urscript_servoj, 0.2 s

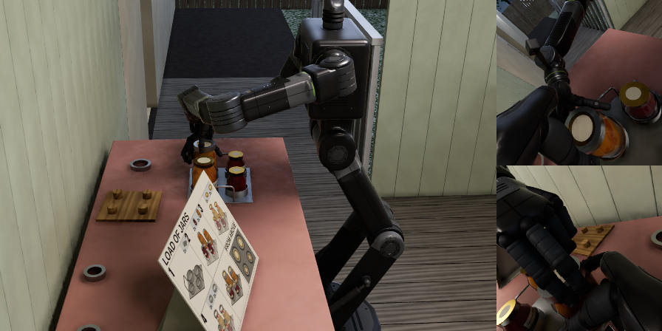R joints 13 35 -33 91 106 -45 -4, 388 -66 77, -34 85 -41, 93 37 0, 95, tips 15 -8 124, 23 103 125, 6 102 125, -10 40 65, -22 40 58. L joints 78 20 -98 91 102 -48 -40, 387 -60 127, 0 0 -100, 21 98 0, 82, tips 15 2 124, 24 -96 125, 6 -95 125, -10 -41 64, -22 -40 58. Torso joints 392. Base. Camera 355 1930 1026, -5 -90 -44, -100 5 1
servoj([0.2279, 0.6165, -0.5812, 1.5948, 1.8417, -0.7922, -0.0718]) # right
rq_move(2) # right
set_thumb([0.015, -0.008, 0.124]) # right
set_index([0.023, 0.103, 0.125]) # right
set_middle([0.006, 0.102, 0.125]) # right
set_ring([-0.010, 0.040, 0.065]) # right
set_little([-0.022, 0.040, 0.058]) # right
servoj([1.3674, 0.3476, -1.7082, 1.5898, 1.7740, -0.8329, -0.6959]) # left
rq_move(36) # left
set_thumb([0.015, 0.002, 0.124]) # left
set_index([0.024, -0.096, 0.125]) # left
set_middle([0.006, -0.095, 0.125]) # left
set_ring([-0.010, -0.041, 0.064]) # left
set_little([-0.022, -0.040, 0.058]) # left
set_torso([0.392])
set_base([0.000, 0.000, 0.0000])

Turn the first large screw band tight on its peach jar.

servoj([0.2285, 0.6172, -0.5809, 1.5952, 1.8415, -0.7921, -0.0706]) # right
rq_move(3) # right
set_thumb([0.015, -0.009, 0.124]) # right
set_index([0.024, 0.102, 0.125]) # right
set_ring([-0.010, 0.040, 0.066]) # right
servoj([1.4294, 0.3839, -1.8058, 1.7265, 1.4819, -0.6721, -0.1457]) # left
rq_move(37) # left
set_index([0.024, -0.095, 0.126]) # left
set_middle([0.007, -0.095, 0.125]) # left
